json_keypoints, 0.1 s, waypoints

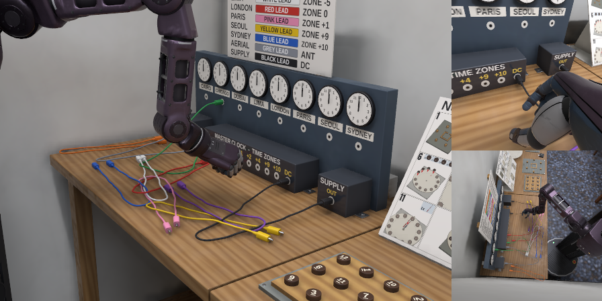R 159 -572 73, 60 -2 -80, -1 -100 1, 17, tips 12 19 105, 13 60 105, 6 37 62, -8 34 56, -18 33 50. Base. Camera -995 -724 492, 94 13 -31, 13 -99 0
{"arm": {"points": [86.5, -569.8, 169.1, 158.9, -553.5, 73.0, 158.4, -590.5, 73.5], "thumb": [12.2, 18.7, 104.7], "index": [12.8, 59.9, 105.4], "middle": [5.7, 36.8, 61.9], "ring": [-8.3, 33.9, 55.6], "little": [-18.3, 32.6, 50.0]}, "base": [0.0, 0.0, 0.000]}

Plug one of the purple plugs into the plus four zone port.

{"arm": {"points": [102.1, -536.6, 151.2, 164.4, -493.9, 56.2, 177.3, -527.9, 56.3], "thumb": [12.3, 18.7, 104.7], "index": [12.9, 60.6, 104.5], "middle": [5.7, 36.8, 62.1], "ring": [-8.3, 33.9, 55.7], "little": [-17.2, 32.0, 49.3]}}
